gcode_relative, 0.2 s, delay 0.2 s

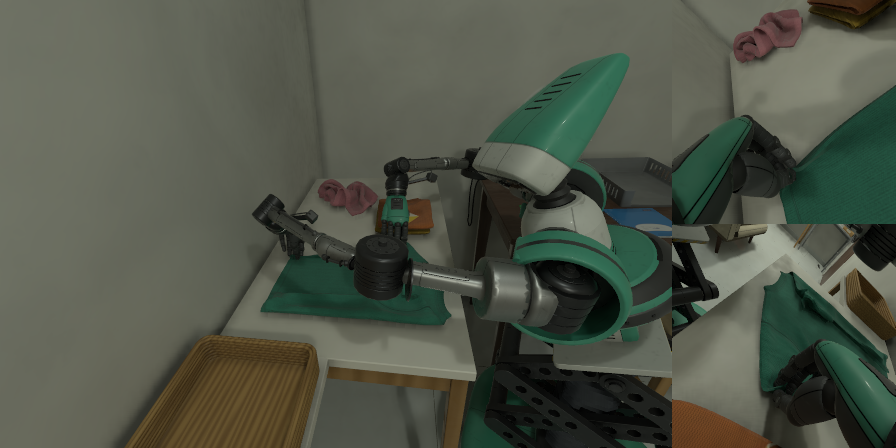R 487 -44 15, 0 0 -100, -35 94 0, 0, tips 16 43 122, 21 56 125, 4 55 124, -12 53 122, -28 55 110. L 739 132 16, -1 0 -100, -33 94 1, 0, tips 15 -40 125, 21 -53 126, 4 -51 126, -12 -47 122, -28 -50 109. Base. Camera 193 757 553, 48 -74 -48, -86 -50 -9

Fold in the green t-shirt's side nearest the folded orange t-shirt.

T1 G91 G1 X-1.0 Y2.6 Z12.1 A-1.0 B-0.4 C0.0 S0.0
T2 G91 G1 X-0.2 Y0.6 Z5.6 A-0.9 B-0.4 C0.0 S0.0
